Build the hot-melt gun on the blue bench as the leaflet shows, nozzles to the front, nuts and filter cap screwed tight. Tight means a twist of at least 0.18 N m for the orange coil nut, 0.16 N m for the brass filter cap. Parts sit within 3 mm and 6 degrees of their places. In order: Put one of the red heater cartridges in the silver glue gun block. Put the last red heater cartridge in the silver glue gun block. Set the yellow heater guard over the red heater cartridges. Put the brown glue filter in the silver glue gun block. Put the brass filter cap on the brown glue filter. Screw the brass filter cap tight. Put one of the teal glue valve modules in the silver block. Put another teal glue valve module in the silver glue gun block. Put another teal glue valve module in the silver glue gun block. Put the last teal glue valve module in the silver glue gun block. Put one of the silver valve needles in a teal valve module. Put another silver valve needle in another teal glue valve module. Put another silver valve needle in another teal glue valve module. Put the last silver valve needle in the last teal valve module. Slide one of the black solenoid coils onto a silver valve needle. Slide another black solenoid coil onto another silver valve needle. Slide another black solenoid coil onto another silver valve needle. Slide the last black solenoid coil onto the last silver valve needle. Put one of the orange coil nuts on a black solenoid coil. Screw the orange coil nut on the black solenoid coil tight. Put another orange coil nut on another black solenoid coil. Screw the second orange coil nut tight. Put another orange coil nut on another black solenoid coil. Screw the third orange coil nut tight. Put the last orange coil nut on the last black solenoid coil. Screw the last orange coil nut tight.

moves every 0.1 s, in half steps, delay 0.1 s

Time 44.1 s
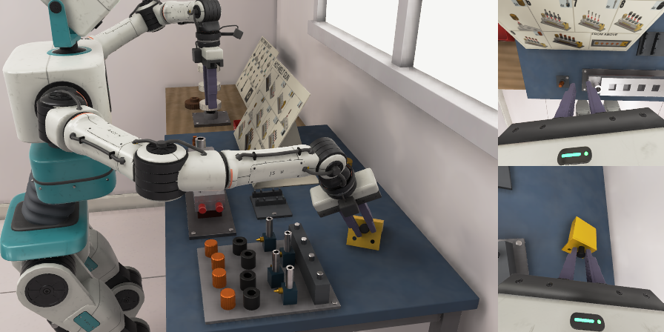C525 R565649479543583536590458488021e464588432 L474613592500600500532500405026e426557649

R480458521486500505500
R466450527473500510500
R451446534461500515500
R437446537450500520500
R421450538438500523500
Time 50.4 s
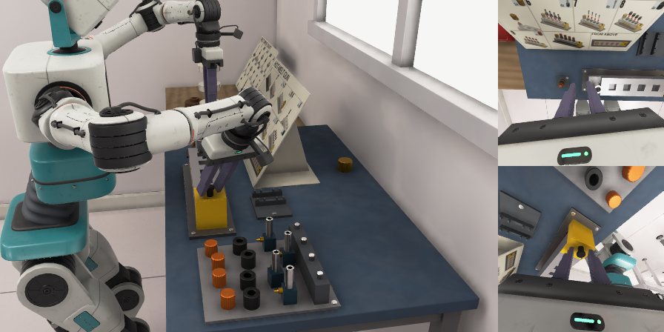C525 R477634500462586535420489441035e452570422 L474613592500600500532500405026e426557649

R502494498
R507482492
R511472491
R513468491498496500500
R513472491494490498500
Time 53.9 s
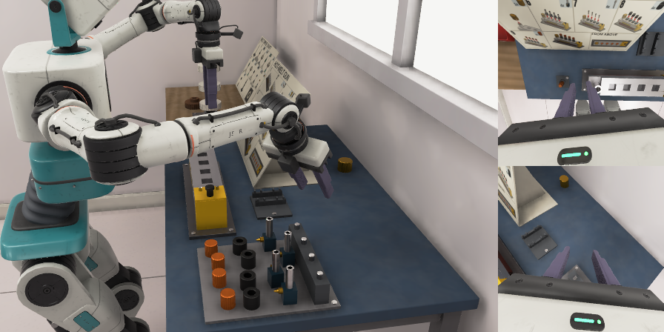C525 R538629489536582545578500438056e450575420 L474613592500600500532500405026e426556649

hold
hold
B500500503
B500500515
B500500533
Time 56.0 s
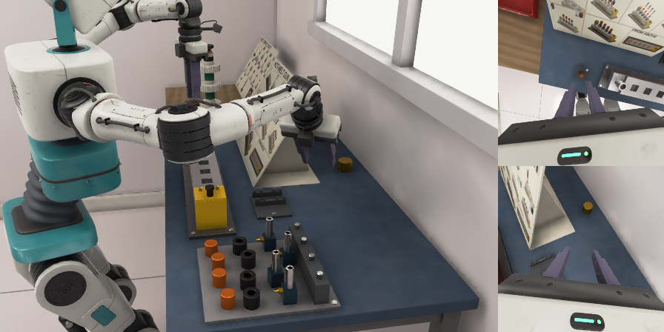C525 R545629526525582552590500457056e474575439 L459614612500600500552500415026e400557657

L499580497
L497592497500496500500
L497588497
L499566497
L501540498e499510504
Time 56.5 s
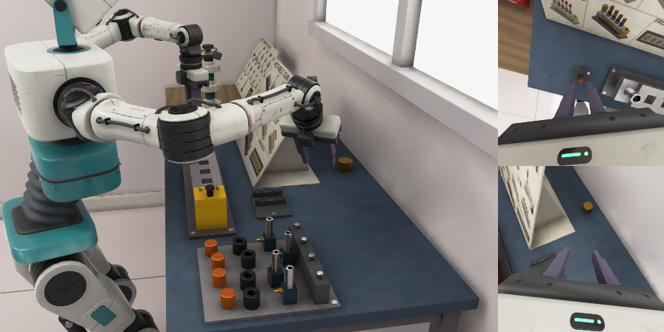C525 R545629526525582552590500457056e474575439 L458635612500600500555501416026e401567660

L501518498e497502503
hold
hold
hold
hold
L497510501500498500500
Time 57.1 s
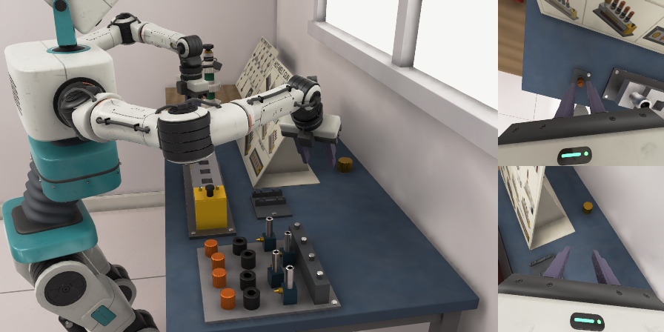C525 R545629526525582552590500457056e474575439 L458641611500600500555500416026e402569660

L497520503
L499526502
L500524500498500499474
L500516500
hold
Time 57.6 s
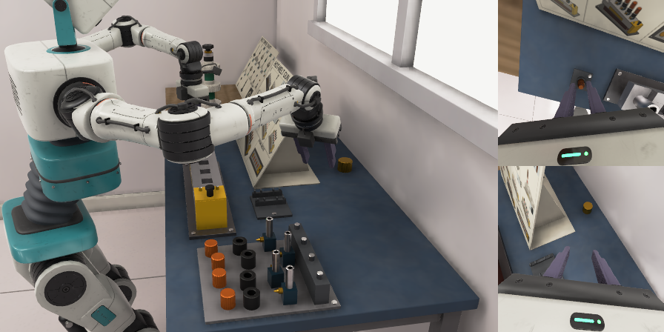C525 R545629526525582552590500457056e474575439 L458646612500600500555500417026e401571661

hold
hold
hold
L500498500
L500484500
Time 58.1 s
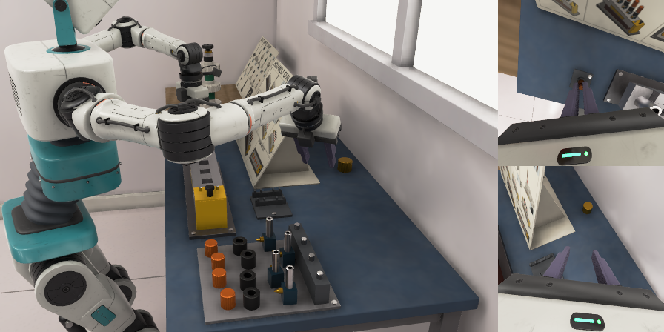C525 R545629526525582552590500457056e474575439 L458647612500600499555499417011e401572661

L501464496
L504442480
L508424461
L515420438502500501500
L519424418e547448443
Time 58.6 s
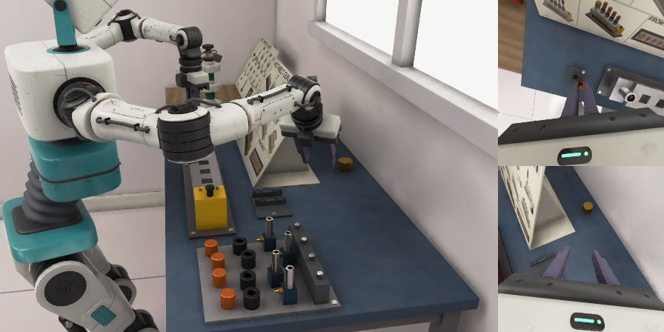C525 R545629527525582552590500457056e474575439 L460632606500600500556499417011e403566658

L521430406
L522440402
L522460408
L518482422
L511504451
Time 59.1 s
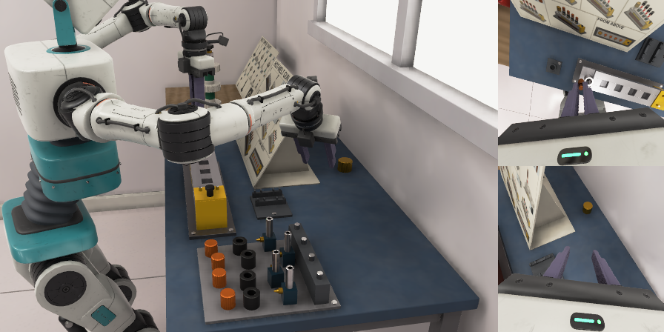C525 R545629526525582552590500457056e474575439 L465617580500600501555501417011e417555640

L506520481
L501518496
hold
hold
hold
hold
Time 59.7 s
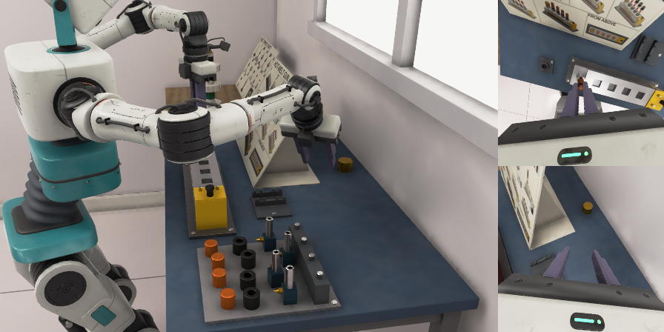C525 R545629526525582552590500457056e474575439 L466619576500600500555500417011e421556635

L499504502
L497510501
L497514501
L500516500
L500522500
L500530500
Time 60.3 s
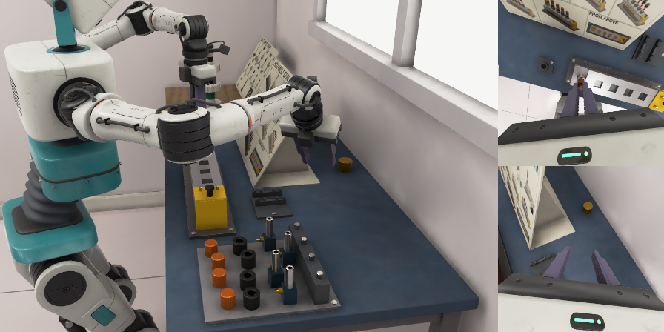C525 R545629526525582552590500457056e474575439 L466622576500600500556500417011e421557636

L500534500
L500532500
L500524500
L500514500
L500506500
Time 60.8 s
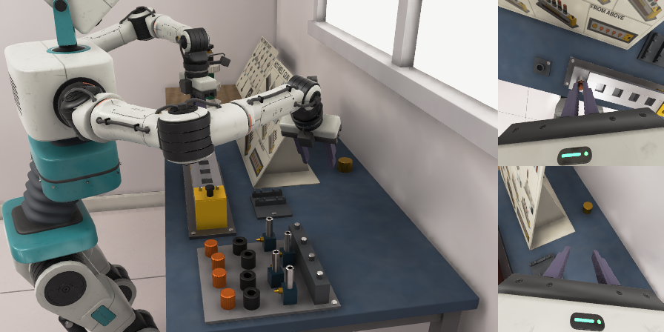C525 R545629526525582552590500457056e474575439 L466630576500600500555500417011e422561637

hold
hold
L500502500500500500514
L500502500500500500510
hold
hold
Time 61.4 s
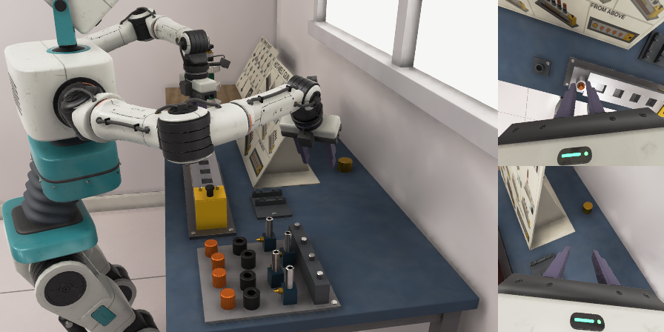C525 R545629526525582552590500457056e474575439 L466631576500600500555500417024e422562637

R508502502 L500494500
R521504507503500499500 L500480500
R538510518505498497500 L495470511e487478507
R557518532508498496500 L481468528
R566524544510498495500 L465470552
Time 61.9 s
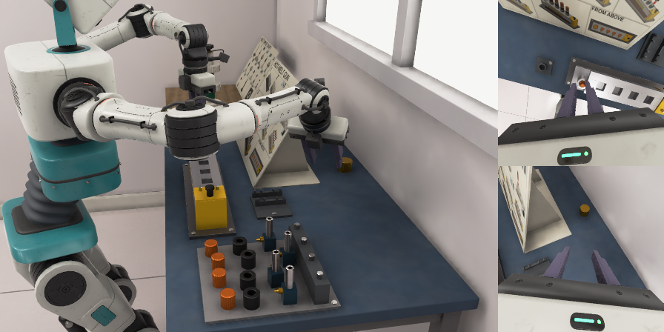C525 R551631529525580554591500458056e477574442 L465626578501600500555500417021e421559637

R564526556513498493500 L450472574
R556528563513498493500 L442474586
R545530571513498493500e534518559 L438476590
R536532574510500495500e531520560 L437478589
R528532578508500496500e526518563 L436480591
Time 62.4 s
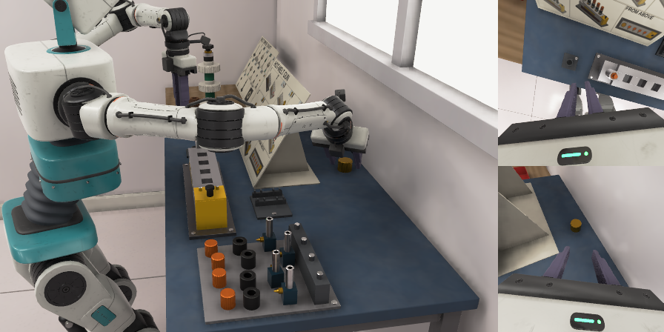C525 R567639546527573563592501460056e488578458 L450619599501600500555499417021e404557655

R519530581 L437482594
R510528581 L437486594
R503524570 L436488591e401514536
R501514551 L436488591
R500506527 L438490590
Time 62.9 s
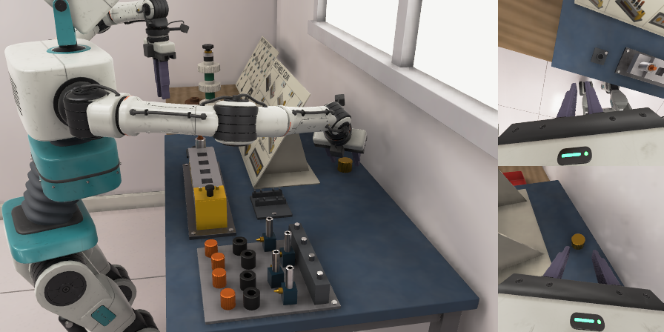C525 R570647567528571565592501460056e494583475 L433615625501600499555499417021e376561669

R501502511 L442496586
L453504569
L469510545
L485510522
L495504509
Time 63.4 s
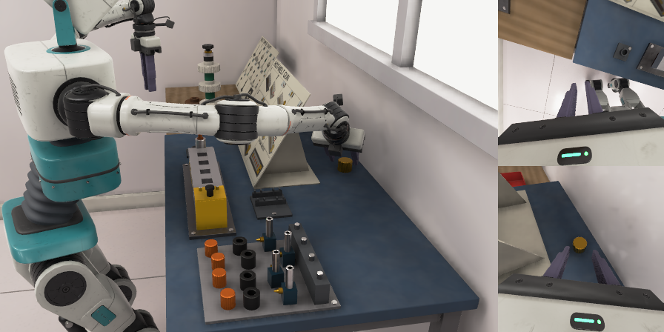C525 R570647569528571565592500460056e495584478 L420615643501600499555499417021e355569673

hold
L500500500
hold
R501502504
R502508513
R504516522
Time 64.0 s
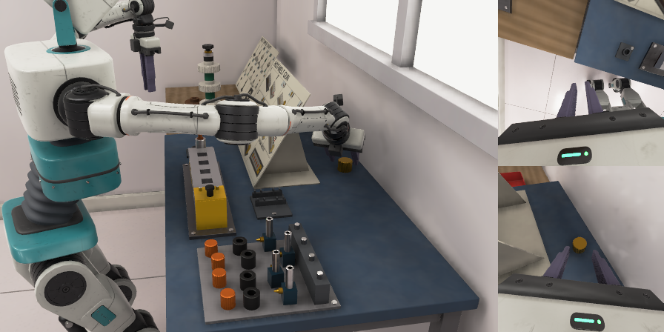C525 R570648570528571565592500460056e495584479 L420615643500600500555500417021e354569673

R506520527
R509524532
R509526532
R509524526
R509520519
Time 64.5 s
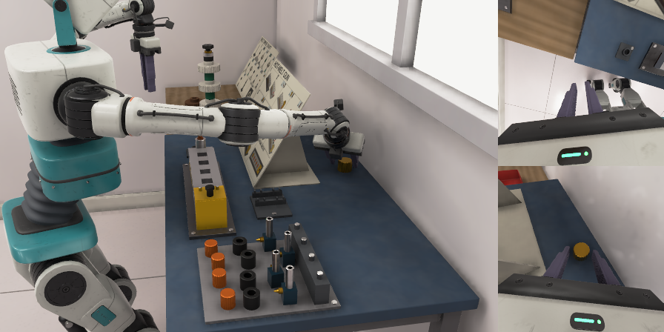C525 R572654578528571565592500460056e495589488 L420615643500600500555500417021e354569673

R507512513
R503506505
hold
hold
R500500500500500500460
R500500500500500500460
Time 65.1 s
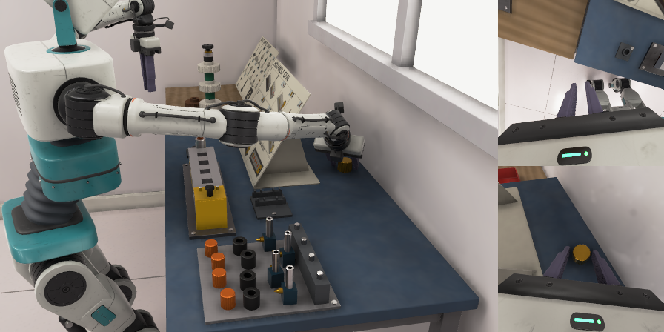C525 R573656580528571565592500460056e495591493 L420615643500600500555500417021e354569673

R500500500500500500460
R500500500500500500460
R500500500500500500490
R500500500500500500490
R500496494498500499490
R501488484
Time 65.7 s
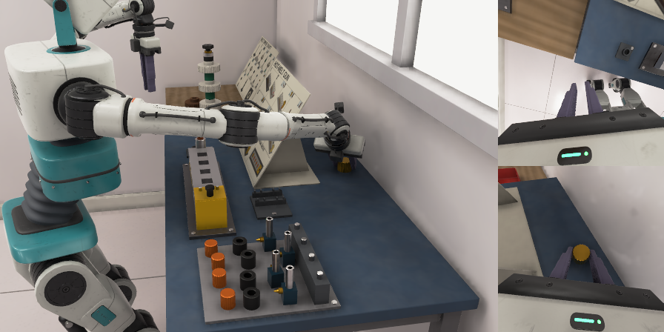C525 R573656580528571565592500460041e495591493 L420615643500600500555500417021e354569673

R500476466 L500500500
R496466446e501472444
R491458428e495466423
R480456416502498501500e486468405
R464456413502494501500e477472400
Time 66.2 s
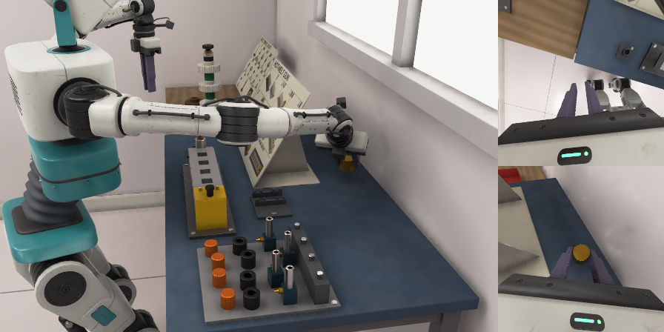C525 R572648566529571564592499460041e495585480 L420616643500600500555500417021e354569673

R451454416500488500500
R437456420500482500500
R426456429500480500500
R417458438500478500500
R407460450499478502500e451494428
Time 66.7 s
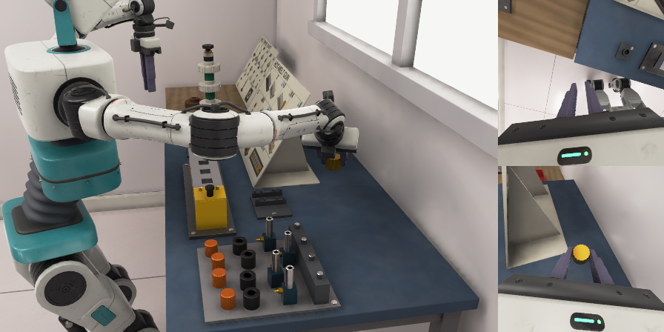C525 R555636544520571568596499472041e485580453 L420616643500600500555500417021e354569673

R399460460499476502500e451494436
R394462471499474502500e452496445
R393464481502474501500
R390466491500474500500
R386468502499474502500
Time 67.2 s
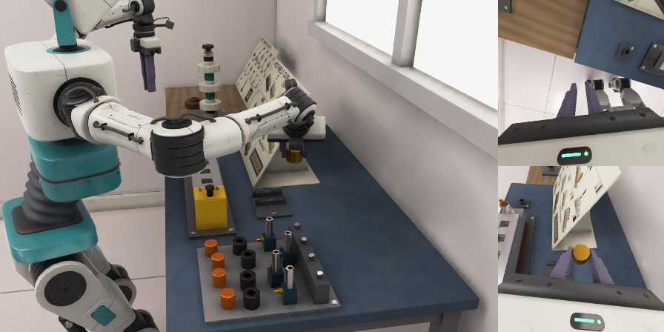C525 R527626535505571571600499494041e472579435 L420616643500600500555500417021e354569673

R387472513499474502500
R390474522500476500500
R392476531500476500500
R393480542501476503500
R398482552501476503500
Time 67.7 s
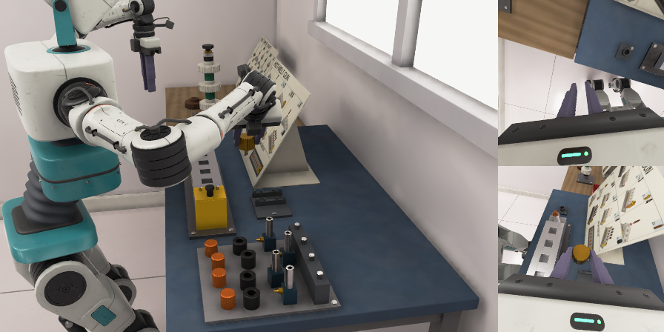C525 R496619541489571569599499516041e465581430 L420615643500600500555500417021e354569673

R406486561499478502500
R413492571500482500500e542474540
R424498581502488501500
R437504587
R450514587
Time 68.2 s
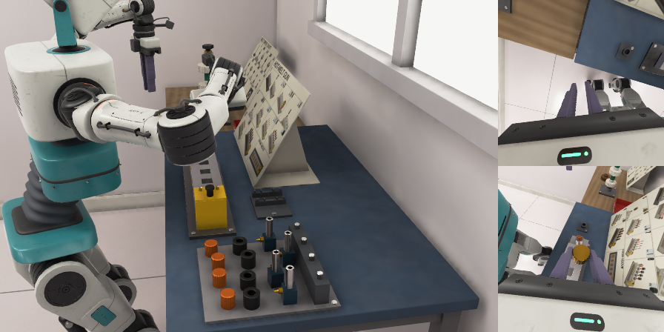C525 R472617560478571567595500532041e475575439 L420616643500600500555500417021e354569673

R466520582
R480522563e535482563
R491520541
R500514521
R502508507
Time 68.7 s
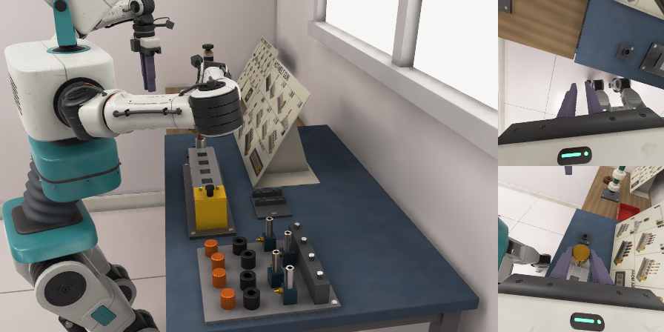C525 R465623577478571567595500532041e486570457 L420616643500600500555500417021e354569673

hold
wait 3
R502500501
R503504499
R501508496
R501510496
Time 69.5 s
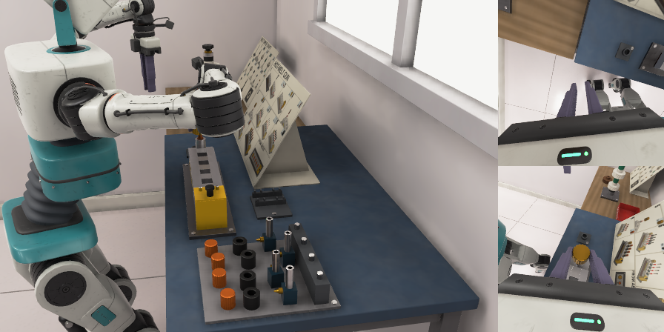C525 R466624578478571567595500532041e487571458 L420616643500600500555500417021e354569673

R501510498
R500510500
R500510500
R500510500
R500510500
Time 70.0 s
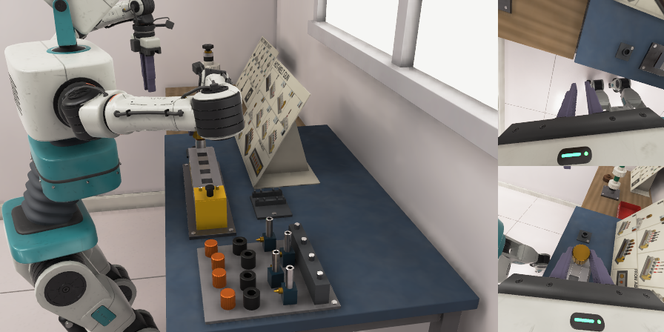C525 R466627577478571567595500532041e487572457 L420616643500600500555500417021e354569673

R500510500
R500510500
R500508500
R500504500
hold
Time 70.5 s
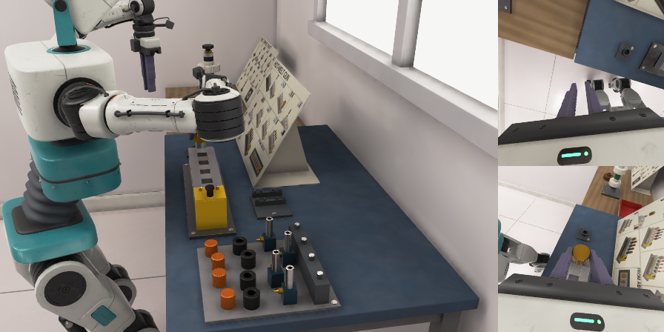C525 R466630577478571567595500532041e487573458 L420616643500600500555500417021e354569673

hold
R500502500500500500518
hold
hold
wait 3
R500500500496500499500
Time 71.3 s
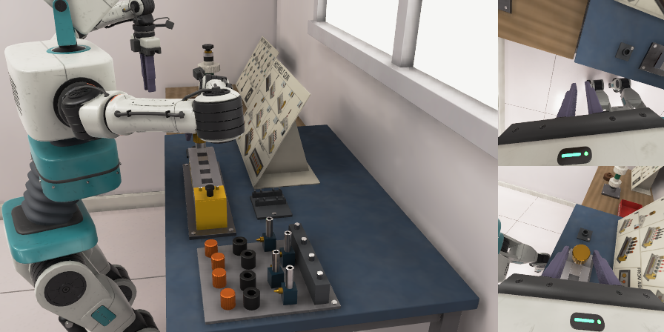C525 R466630577478571567595500532059e487574458 L420616643500600500555500417021e354569673

R500500500487500496500
R500502500476494490500
R501504498463478484500e519450579
R501502496458460479500
R499500496462440475500
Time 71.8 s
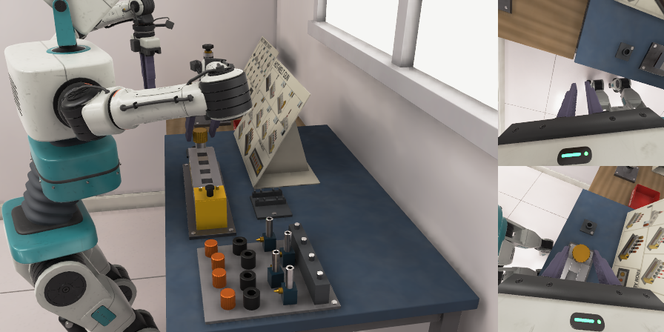C525 R466631577478586547590499543059e490567468 L420616643500600500555500417021e354569673

R497502495468426475500
R499502496474422475500e502478595
R501502496481420475500
R501500498487420473500e491482568
R503500499493418475500
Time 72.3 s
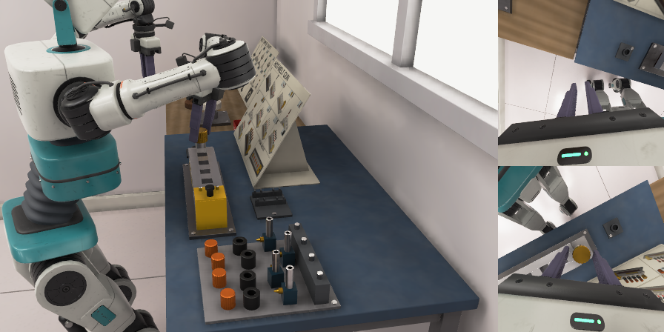C525 R466631576482598508539500592059e492560495 L420616643500600500555500417021e354569673

R504500499497418476500e491488537
R503502499500416479500
R500500500502416486500
R500500500502416492500e503508505
R502500501501414496500
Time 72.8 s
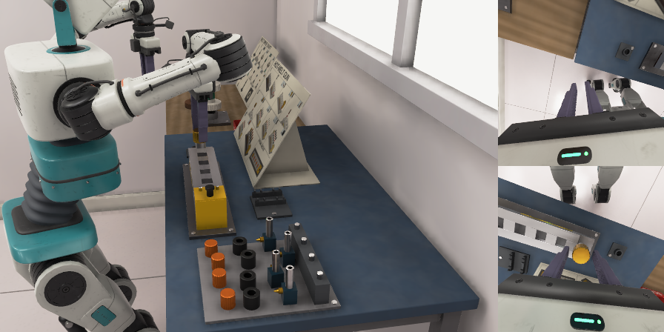C525 R466631576499600500460500592059e490558504 L420615643500600500555500417021e354569673

R499500502501416498500e504512501
R499500502500422500500
R500500500500432500500
R500500500500454500500
R500500500500474500500e501500498
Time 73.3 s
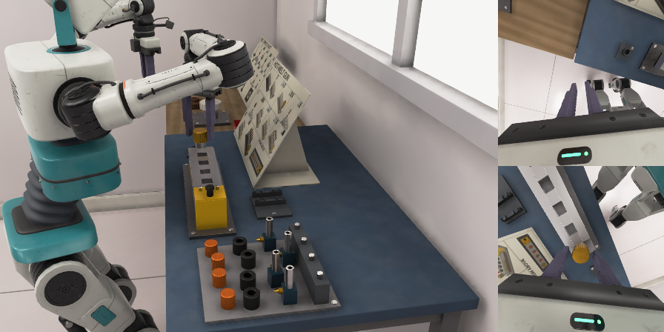C525 R466631576500600500409500542059e491562505 L420616643500600500555500417021e354569673

hold
R500500500500498500500
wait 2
R500500500500500500460
R500500500500500500460
R500500500500500500460
hold
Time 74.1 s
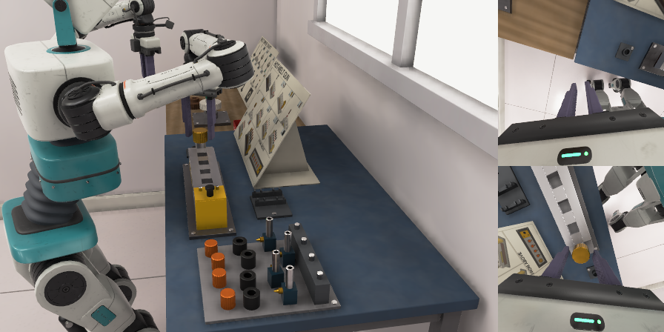C525 R466631576500600500406500535059e491562505 L420616643500600500555500417021e354569673

R500500500500500500460
R500500500500500500490
R500500500500512500490
R500500500500542500490
R500500500500572500500e497486497
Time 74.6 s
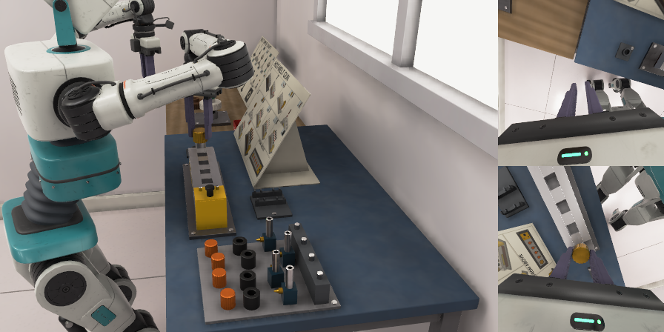C525 R466631576500600500409500542041e491562505 L420616643500600500555500417021e354569673

R500500500502592501500
R500500500502604501500e495482496
R500500500500608500500
R500500500500608500500e492478498
R500500500502608501500
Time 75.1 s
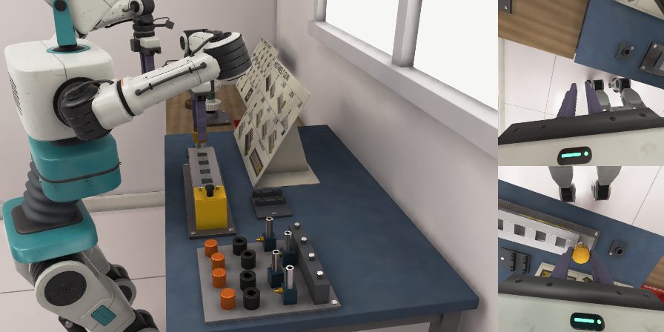C525 R466631576500600500480500598041e490557505 L420616643500600500555500417021e354569673

R500500500502608501500e490476497
R500500500502608501500
R500500500502608501500e490476499
R500500500502608501500
R500500500502608501500e487474500
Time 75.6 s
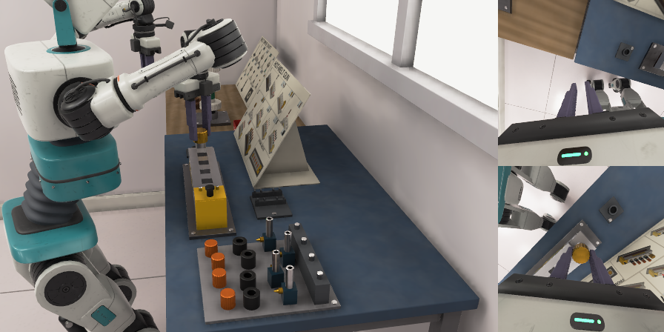C525 R466631576500600500575500566041e487551505 L420615643500600500555500417021e354569673

R501502498501608498500
R501502498501608498500e482472503
R501502498500608500500
R501502498500608500500e480470504
R501502498500608500500
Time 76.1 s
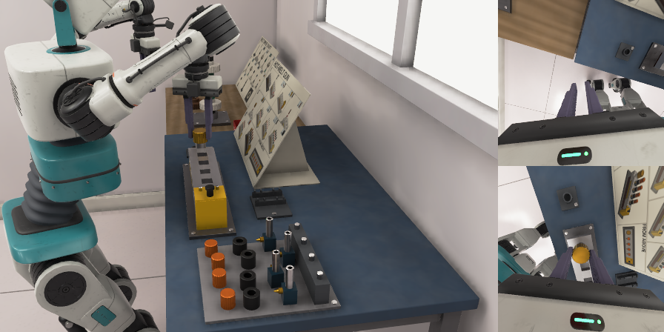C525 R466631576500600500595500469041e483544505 L420616643500600500555500417021e354569673

R501502498500608500500e477468507
R501502498500606500500
R501502498500606500500
R501502498500608500500e472468510
R501502498500604500500
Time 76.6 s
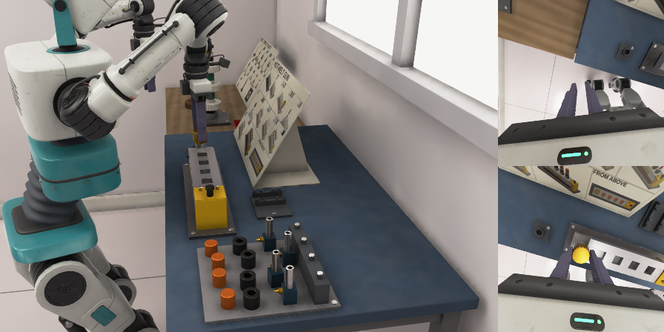C525 R466631576500600500521500402041e477535507 L420616643500600500555500417021e354569673

R501502498500590500500
R501502498500568500500e493494502
R501502498500534500500
hold
hold
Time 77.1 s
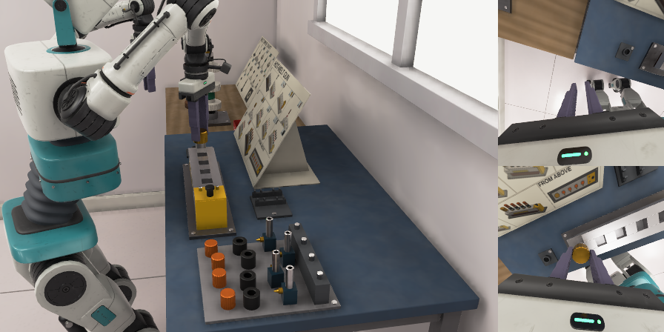C525 R466631576500600500461500408041e473531508 L420616643500600500555500417021e354569673

R501502498500500500515
R501502498500500500509
hold
hold
R500500500500498500500
hold
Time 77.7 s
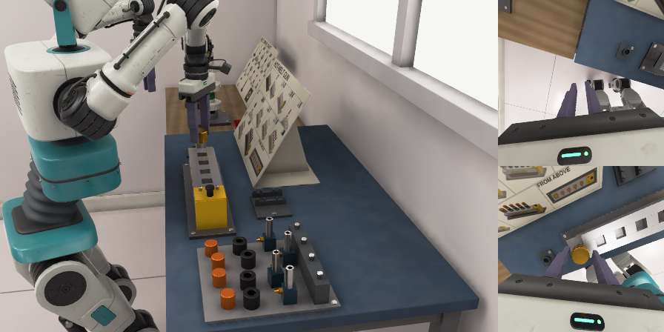C525 R466631575500600500461500408056e473531508 L420616643500600500555500417021e354569673

R497500501500496500500
R500500500500474500500
R502500501500442500500
R502500501500416500500
R500500500500400500500e526530491
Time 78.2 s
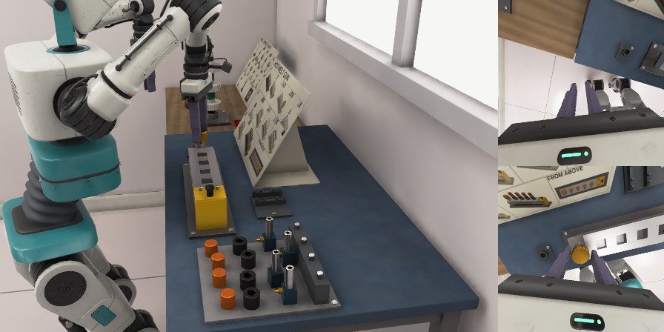C525 R466631575500600500482500402050e475533508 L420615643500600500555500417021e354569673

R500500500500394500500
R500500500500394500500e523530495
R500500500500392500500
R500500500498392499500e520528498
R500502500498392499500
